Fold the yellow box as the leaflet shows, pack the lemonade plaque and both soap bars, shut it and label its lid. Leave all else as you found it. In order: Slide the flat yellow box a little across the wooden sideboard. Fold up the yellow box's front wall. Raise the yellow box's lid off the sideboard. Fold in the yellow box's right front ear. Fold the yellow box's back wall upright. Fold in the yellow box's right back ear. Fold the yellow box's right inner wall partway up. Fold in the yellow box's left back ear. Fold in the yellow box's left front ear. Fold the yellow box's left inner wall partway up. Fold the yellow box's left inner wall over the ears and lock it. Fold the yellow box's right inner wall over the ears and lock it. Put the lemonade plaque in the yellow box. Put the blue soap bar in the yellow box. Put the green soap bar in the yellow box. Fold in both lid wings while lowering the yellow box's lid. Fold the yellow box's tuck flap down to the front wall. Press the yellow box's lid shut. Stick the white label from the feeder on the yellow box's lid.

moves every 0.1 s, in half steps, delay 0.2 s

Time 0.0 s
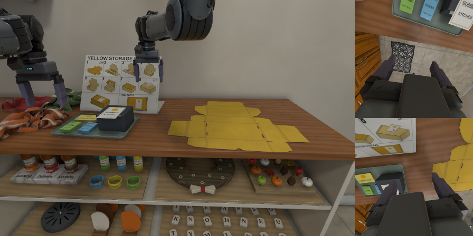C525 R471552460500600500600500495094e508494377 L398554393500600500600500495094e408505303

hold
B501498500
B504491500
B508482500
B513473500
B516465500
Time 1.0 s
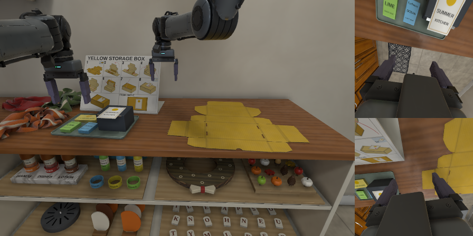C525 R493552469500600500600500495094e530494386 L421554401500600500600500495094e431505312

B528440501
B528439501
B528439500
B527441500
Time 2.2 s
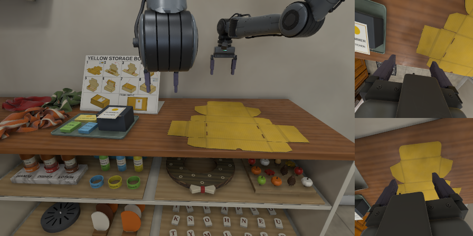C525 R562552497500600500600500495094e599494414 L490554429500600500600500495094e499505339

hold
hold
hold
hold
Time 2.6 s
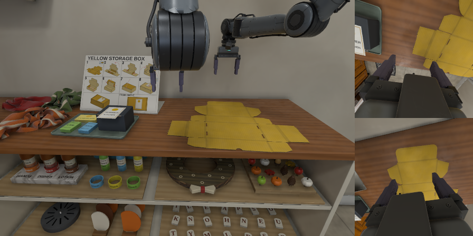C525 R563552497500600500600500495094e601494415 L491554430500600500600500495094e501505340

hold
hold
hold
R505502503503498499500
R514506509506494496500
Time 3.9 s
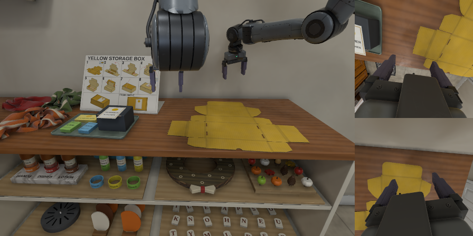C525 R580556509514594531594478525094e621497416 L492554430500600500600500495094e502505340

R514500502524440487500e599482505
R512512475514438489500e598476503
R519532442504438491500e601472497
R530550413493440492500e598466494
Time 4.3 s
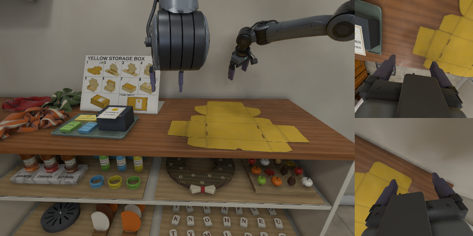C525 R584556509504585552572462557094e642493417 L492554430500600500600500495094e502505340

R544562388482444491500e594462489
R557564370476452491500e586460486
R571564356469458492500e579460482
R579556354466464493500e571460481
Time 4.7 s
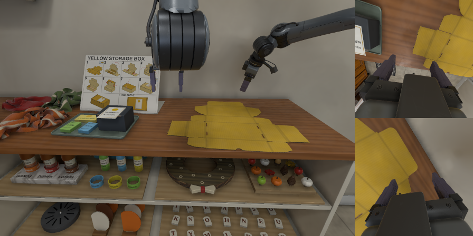C525 R593569486490591541539466585094e663485414 L492554430500600500600500495094e502505340

R580544361465472494500e560462480
R573532371467480495500e548468483
R561522390471486495500e538474485
R548512417478490496500e528480489
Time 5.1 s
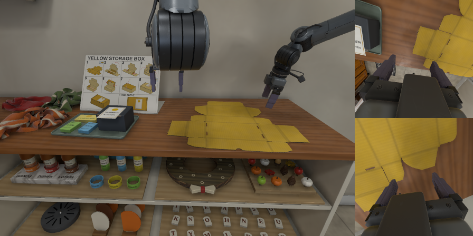C525 R610579454488598514518488598094e677477409 L492554430500600500600500495094e502505340

R532506447484494497500e516486494
R516504476492498498500
R501500494
R498500499
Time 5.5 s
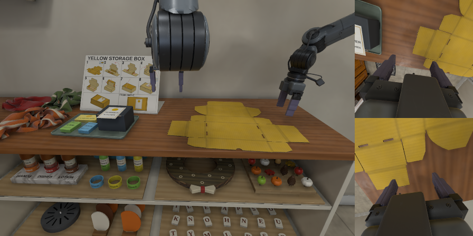C525 R618581441490599502513500599094e681473407 L492554430500600500600500495094e502505340

hold
hold
hold
L505510504498516499500
L512520508499536497500
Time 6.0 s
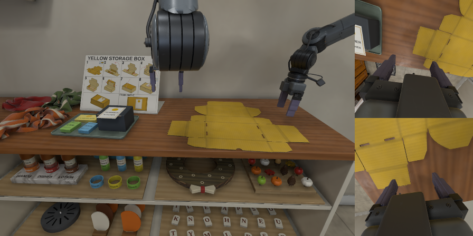C525 R618581441490599501513500599094e681474407 L492554430500600500600500495094e502505340

L516528512500552496500
L517534515497564496500
L521538517498570495500
L520538518499570493500
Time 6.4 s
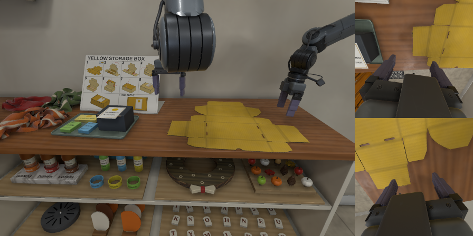C525 R618581441490599501513500599094e681474407 L494559432502600499594498465094e505506342

L522538515499570493500
L521538517501570494500
L521538517501570494500
L521538517502570492500
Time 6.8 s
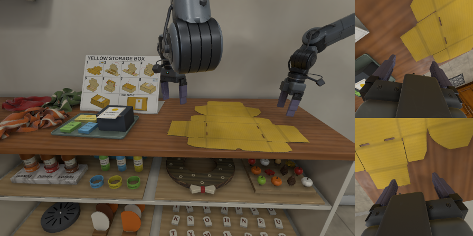C525 R618581441490599502513500599094e681474407 L499568436505600495557493418094e509508349

L521538517502570492500
L519536516502568492500
L515530514503556493500
L513522510503540493500
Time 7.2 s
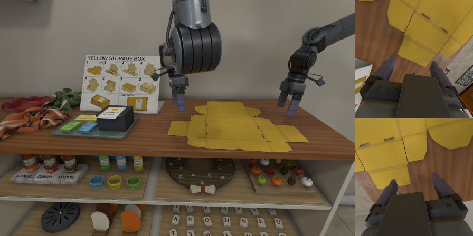C525 R618581441490599502513500599094e681474407 L504577439508599492506492401094e510509356

L507512503502522496500
hold
hold
hold
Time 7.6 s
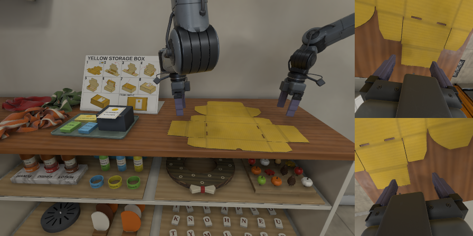C525 R618581441490599501513500599094e681474407 L506580441509599492486493401094e509510359

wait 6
Le500502513
hold
R500504500500500500460 L497504501
R501522498500500500460 L499524497e480502510
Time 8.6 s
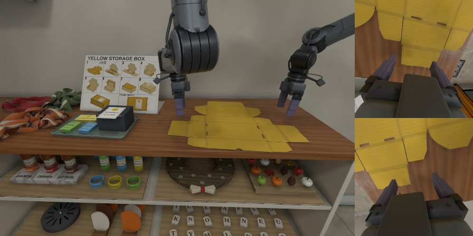C525 R618581441490599501513500599094e681474407 L506580441509599492487494401094e509510360

R499542497500500500460 L499542497
R496552498 L496550498
R498552499500500500460 L499552497
R500544500500500500460 L500544500
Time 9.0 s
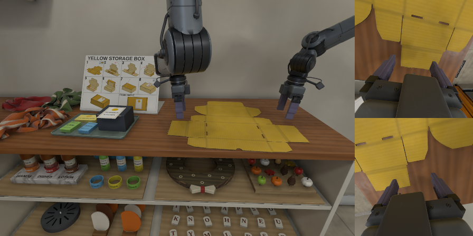C525 R617587441490599501513500599074e678477407 L505586440509599492487493401094e502511362

R501534498500500500460 L498534499
R500518491500498500462 L498518486
R498506481 L499506471500498500500
R498506481503498499500 L494500462500496500500
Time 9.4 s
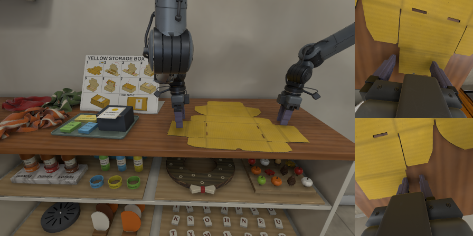C525 R617595440490599501512501599017e675480407 L505595440510599492487493401094e496511362

R496506480502494501500 L494500457498494499500
R491506472499492502500 L493500450498494499500
R490506469498492499500 L493502446499492502500
R490506469498494499500 L493502450499492502500
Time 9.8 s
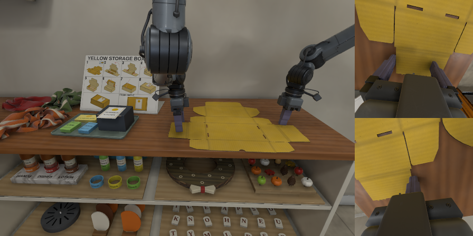C525 R616595437490599502509499600000e676480405 L504595432510599492490493401094e496509354

R491502478499496502500 L496498463499496497500
R491474487 L503486475502498492500
R484448492500498500500 L509478482504498486500
R461456479505500498500e503494504 L515488478507498481500
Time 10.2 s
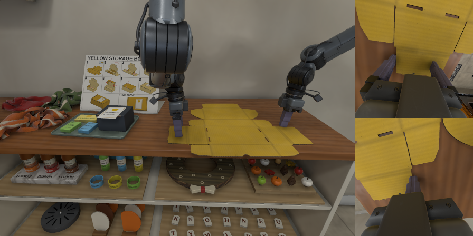C525 R615595432490599501505500600000e677480404 L503594423511599493494494400094e498507346

R433484455509500500500e485516499 L516506470508498479500
R414500435509500500500 L508524473504498486500
R416504435510502498500 L502532490503500495500
R416504440510502498500 L498522504
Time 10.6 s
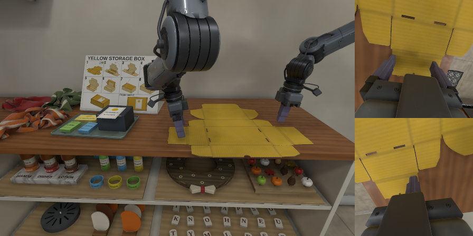C525 R604588425490599505504495600000e675482404 L506593417525597498496499400094e506506342

R418504439510500498500 L499524502
R419502437512500499500
R420502440512502499500e441538498 L499526502
R418504439510502498500
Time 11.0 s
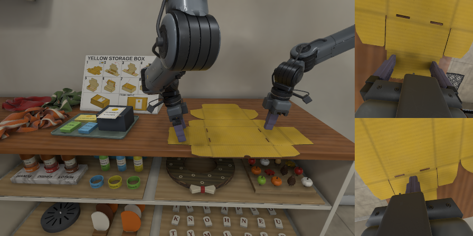C525 R585589412492599513505488599000e664492402 L506595417526597499496500400093e506506342

R417502441510500498500 L499528502
R419502437510500498500
R418502439510500498500
R418502439512500499500
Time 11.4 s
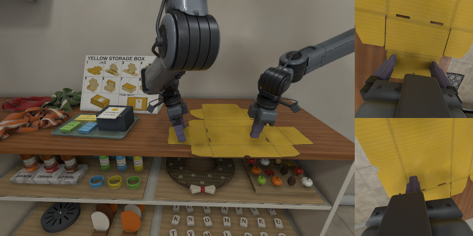C525 R567590398494598520506480598000e648500402 L506595417526597499496500400093e506505342

R418502439512500499500
R418502439510502498500
R420502440510502498500
R429500444508500497500
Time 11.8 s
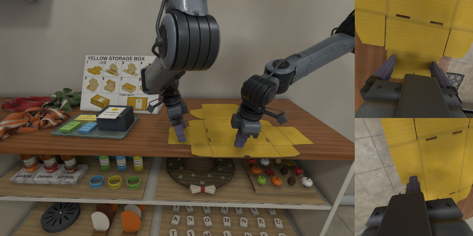C525 R548590385495596529506472596000e626505399 L506595417526597499496500400093e506506342

R441500456507500499500
R467500476
hold
R504500502
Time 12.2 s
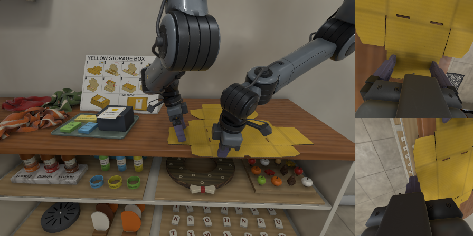C525 R533591374496594534506466594000e611507393 L506595417526597499496500400093e506506342

hold
hold
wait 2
R506530510503498499500
R512558517504496500500
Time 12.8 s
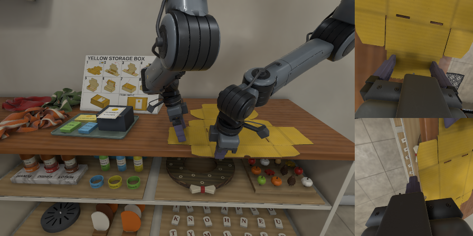C525 R533591374496594534506466594000e611507393 L506595417526597499496500400093e506506342

R510556525504496500500
R507534528504496500500
R506504520
R503476512
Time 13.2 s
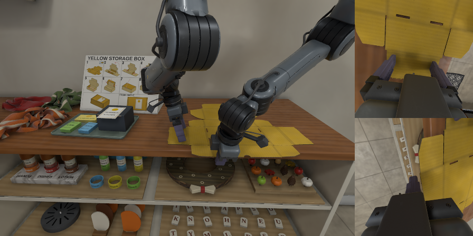C525 R535600377496593537504463593000e608506393 L506595417526597499496500400093e506506342

R501458512
R500450518
R501448529500502500500
R503450541497502501500
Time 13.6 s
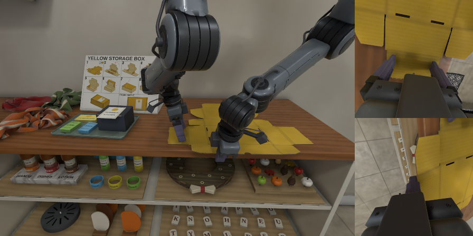C525 R536595380495593537503463593000e612505397 L506595417526597499496500400093e506506342

R501454554496500500500
R501460558494500499500
R500470560489500499500
R502484561488500501500
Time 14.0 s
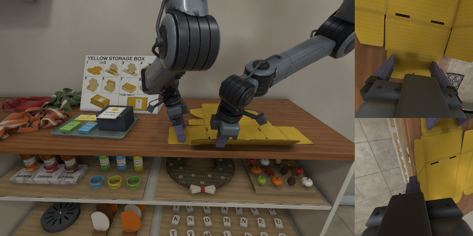C525 R536585387495594534502466594000e620506398 L506595417526597499496500400093e506506342

R501500563491500500500
R502512561491500500500e504502495
R501520554491502500500e496500498
R502524547494502499500e494500499
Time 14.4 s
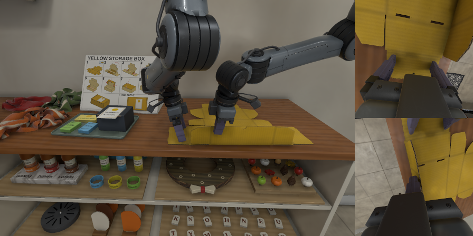C525 R536583399495597525502475597000e625507395 L506595417526597499496500400093e506506342

R501518529496500498500
hold
R502488496
R501476479
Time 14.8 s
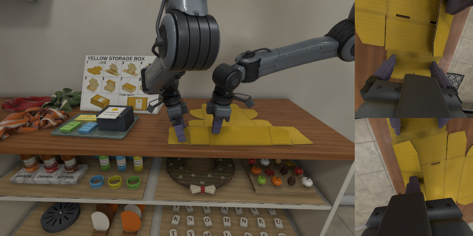C525 R536587406495598520502480598000e624507394 L506595417526597499496500400093e506506342

R501472461
R500472449
R501468443497500501500
R504464449493500501500
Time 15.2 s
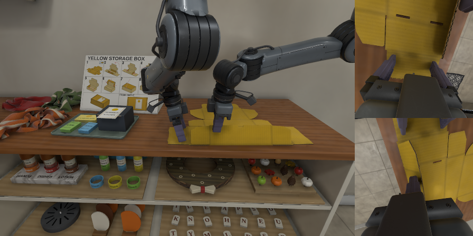C525 R536582399496598520502480598000e625508391 L506595417526597499496500400093e506505342

R522458486494500499500
R544454534496502500500
R567466583496506500500
R582482612495508497500
